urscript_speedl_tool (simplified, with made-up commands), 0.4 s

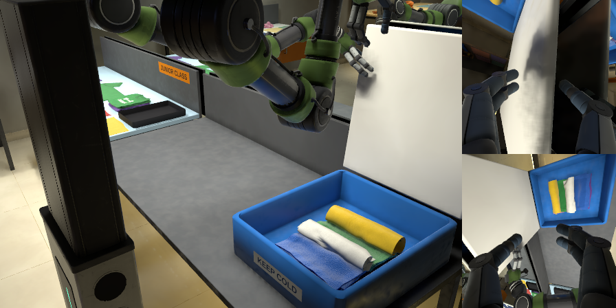R 347 183 1065, 24 96 16, -84 29 -46, 55, tips 0 -36 146, 12 35 147, -12 36 147. L 442 347 1366, 63 64 -44, 48 13 87, 65, tips 0 42 145, 12 -40 147, -12 -40 147. Base. Camera 1644, -2 42 91, 100 4 0

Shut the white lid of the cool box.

right: speedl(in_tool([0.000, 0.000, 0.000, 0.00, 0.00, 0.00]), a=5)
right: rq_move(144)
right: set_thumb([0.000, 0.000, 0.000])
right: set_index([0.000, 0.000, 0.000])
right: set_middle([0.000, 0.000, 0.000])
left: speedl(in_tool([0.000, 0.000, 0.000, 0.00, 0.00, 0.00]), a=5)
left: rq_move(172)
left: set_thumb([0.000, -0.029, -0.001])
left: set_index([0.000, 0.030, 0.000])
left: set_middle([0.000, 0.030, 0.000])
set_base([0.000, 0.000, 0.000])
